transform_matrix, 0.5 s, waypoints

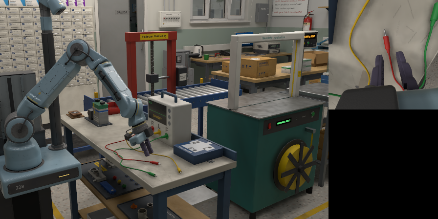R 420 425 51, 36 23 -90, 51 -86 -1, 23. Base. Camera 1550 -263 587, -80 54 -26, 56 83 0
matrix: 0.781 0.507 0.363 0.420 0.455 -0.862 0.226 0.425 0.428 -0.011 -0.904 0.051; gripper: 0.023
base: 0.000 0.000 0.000

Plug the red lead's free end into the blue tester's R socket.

matrix: 0.782 0.500 0.371 0.441 0.451 -0.866 0.218 0.437 0.430 -0.003 -0.903 0.014
